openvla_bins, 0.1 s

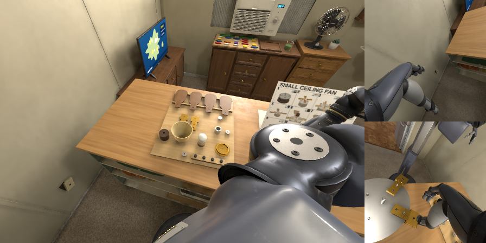R 489 96 561, -2 65 76, -87 37 -34, 48, tips 15 16 124, 24 79 126, 6 79 125, -10 40 66, -22 39 60. L -466 208 196, 0 64 77, 64 59 -49, 96, tips 15 12 123, 21 -106 124, 4 -106 125, -13 -107 122, -28 -104 102. Base. Head -40 50. Camera 716, 0 -64 -77

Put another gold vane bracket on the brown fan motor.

109 122 139 128 132 133 133 128 128 128 128 128 128 128 128 128 128 128 128 128 128 128 128 128 128 128 128 128 255 128 128 128 128 128 128 128 128 128 128 128 128 128 128 128 128 128 128 128 128
